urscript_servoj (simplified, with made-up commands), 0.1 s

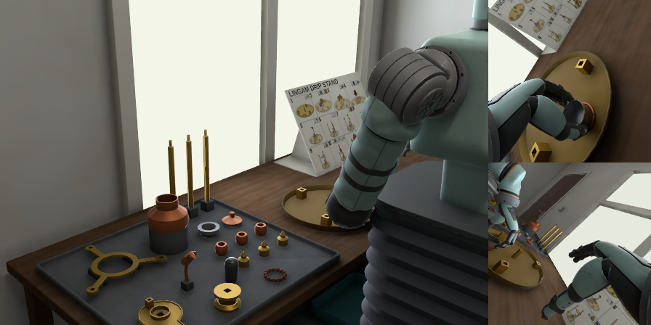R joints -2 28 26 86 132 -99 -52, 378 -372 150, 35 52 -78, 44 64 63, 81, tips 13 -10 103, 20 89 104, 5 90 105. L joints 26 -2 -65 84 15 -83 76, 330 -128 30, 0 0 -100, -91 41 0, 36, tips 13 -14 105, 20 -63 105, 5 -63 105. Torso joints 346. Base. Camera -409 1063 698, 66 -66 -36, -71 -70 0
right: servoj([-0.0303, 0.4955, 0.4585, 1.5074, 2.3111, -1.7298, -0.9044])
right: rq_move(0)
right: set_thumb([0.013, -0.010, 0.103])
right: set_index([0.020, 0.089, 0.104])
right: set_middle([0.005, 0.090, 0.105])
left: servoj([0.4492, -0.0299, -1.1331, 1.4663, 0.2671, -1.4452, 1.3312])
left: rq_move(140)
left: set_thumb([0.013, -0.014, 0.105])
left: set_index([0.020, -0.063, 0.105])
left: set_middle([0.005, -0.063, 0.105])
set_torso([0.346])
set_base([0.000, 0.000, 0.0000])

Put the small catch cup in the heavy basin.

left: servoj([0.4505, -0.0297, -1.1328, 1.4635, 0.2673, -1.4421, 1.3303])
left: rq_move(120)
left: set_thumb([0.013, -0.010, 0.105])
left: set_index([0.020, -0.066, 0.105])
left: set_middle([0.005, -0.066, 0.106])
set_base([0.000, 0.000, 0.0004])
